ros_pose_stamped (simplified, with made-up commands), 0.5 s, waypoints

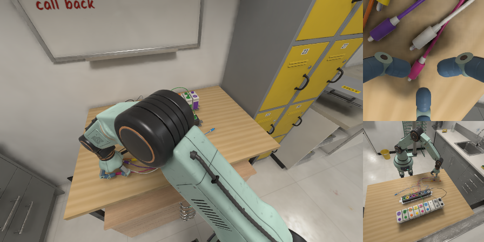R 418 367 26, -1 0 -100, -98 20 1, 33, tips 0 -24 133, 22 13 133, -21 12 132. Base. Camera 49 184 647, 68 -23 -70, -32 -95 0
pose: {position: {x: 0.4175, y: 0.3672, z: 0.0263}, orientation: {x: 0.633, y: -0.774, z: -0.002, w: 0.004}}
gripper: {position: 0.0333}
thumb: {thumb_x: 0.0000, thumb_y: -0.0242, thumb_z: 0.1325}
index: {index_x: 0.0216, index_y: 0.0127, index_z: 0.1329}
middle: {middle_x: -0.0214, middle_y: 0.0124, middle_z: 0.1323}
base: {forward: 0.0000, left: 0.0000, turn_left: 0.000}

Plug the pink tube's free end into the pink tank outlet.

pose: {position: {x: 0.4160, y: 0.3633, z: 0.0010}, orientation: {x: 0.632, y: -0.775, z: -0.002, w: 0.004}}
gripper: {position: 0.0336}
thumb: {thumb_x: 0.0000, thumb_y: -0.0242, thumb_z: 0.1328}
index: {index_x: 0.0218, index_y: 0.0127, index_z: 0.1329}
middle: {middle_x: -0.0217, middle_y: 0.0124, middle_z: 0.1322}
base: {forward: 0.0001, left: 0.0000, turn_left: 0.000}
